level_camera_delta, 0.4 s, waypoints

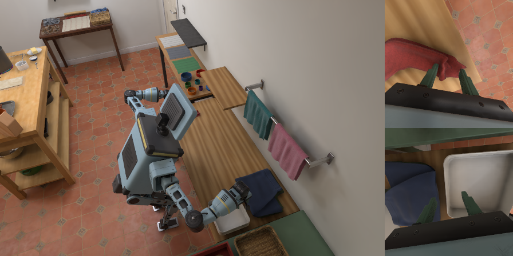R 246 1458 699, 14 99 4, -86 14 -49, 60. L -263 1561 1653, 9 100 -4, -91 9 41, 51. Base. Camera 2349, -3 73 68, 100 4 0

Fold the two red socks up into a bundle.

R500500500 L500511499500500499500 B500500500
